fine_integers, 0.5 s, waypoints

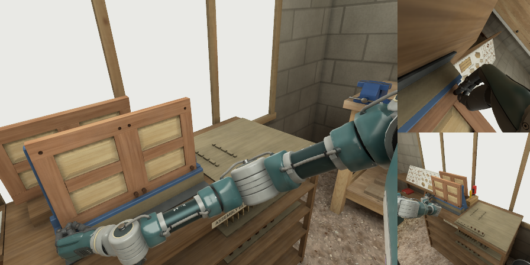R 739 132 92, 95 -32 -1, 30 89 -34, 0, tips 15 41 124, 24 50 125, 6 49 125, -10 41 60, -22 40 55. Base. Camera 174 297 567, 53 -73 -43, -83 -55 -8
73866,13205,9234,-147,16060,-5224,0,1466,4065,12355,2399,4960,12528,557,4936,12509,-983,4098,6004,-2174,4023,5473,0,0,0

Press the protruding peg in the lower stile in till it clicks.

74815,12919,9509,-137,16045,-5232,0,1462,4359,12257,2304,4873,12432,555,4897,12447,-992,4111,5988,-2125,4083,5447,-39,10,13
